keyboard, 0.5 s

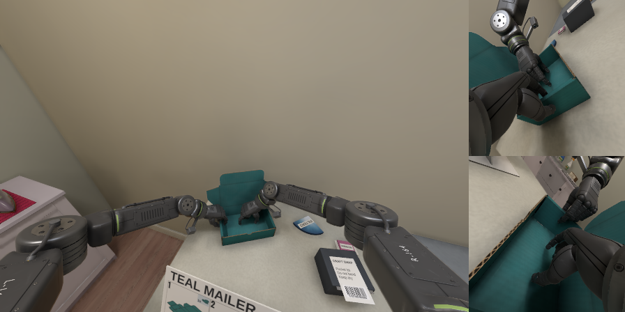R 60 629 412, -1 100 0, -100 -1 -9, 37, tips 13 6 105, 14 74 106, 5 36 62, -8 34 55, -18 31 46. L -57 603 384, 16 99 5, -94 17 -30, 2, tips 13 -30 103, 13 -54 105, 5 -37 57, -8 -35 50, -18 -34 46. Base. Camera 1450, 0 56 83, 100 0 0

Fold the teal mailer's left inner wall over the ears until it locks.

R> a9 f4 s16 k4 e5 j8 L> x2 thumb 1 -6 -3 index 1 4 -3 middle 0 -1 -2 ring 0 -1 -1 little 0 -1 -1
